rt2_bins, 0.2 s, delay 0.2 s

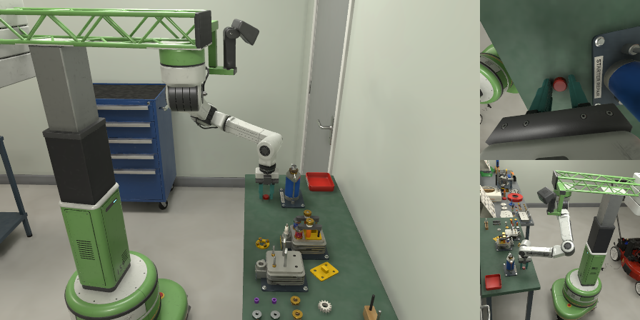R 594 201 14, 0 1 -100, 99 14 0, 34. Base. Camera 694 -1088 807, -15 89 -44, 99 17 0

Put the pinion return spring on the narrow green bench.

0 129 128 158 128 128 128 163 128 128 128
